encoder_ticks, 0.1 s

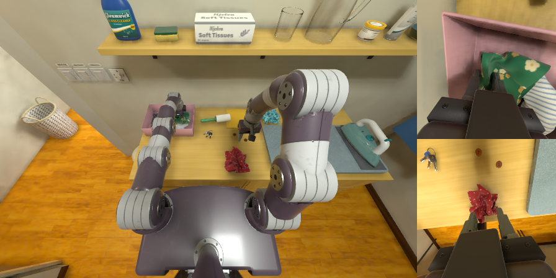R joints 0 14 22 109 0 34 -3, 407 -187 1071, 1 0 -100, 5 -100 0, 46. L joints 1 96 -8 23 1 51 -91, 715 197 914, 31 0 -95, -95 0 -31, 30. Torso joints 813. Base. Head 0 57. Camera 14 0 1676, 54 0 -84, 0 -100 0
2044,2211,2296,3291,2046,2437,2018,46,2058,3141,1953,2311,2055,2627,1013,30,813,0,0,2048,2049,2700

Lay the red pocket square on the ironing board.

2044,2210,2295,3291,2046,2439,2018,46,2058,3166,1937,2274,2054,2655,1013,30,812,0,0,2048,2049,2700
